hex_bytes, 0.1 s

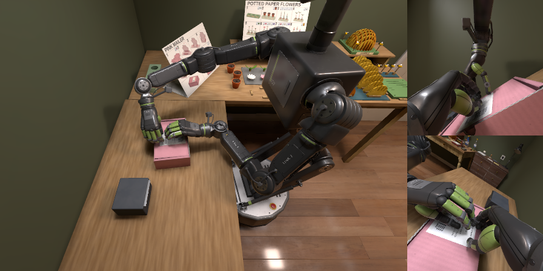R -174 663 538, 21 98 -4, 8 -6 -99, 29, tips 15 25 124, 21 69 126, 4 69 126, -12 70 122, -27 72 109. L -134 657 543, -83 54 -13, 53 84 8, 19, tips 15 -32 124, 20 -66 126, 4 -66 125, -12 -67 122, -28 -69 109. Base. Camera 1533, 2 77 63, 100 -2 0

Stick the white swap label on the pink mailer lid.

800800800800800800A6A8008008008008008008017F57F280080080080080080080082E7BA800800800BBD800800800800800800800800800800800800800800800800800800
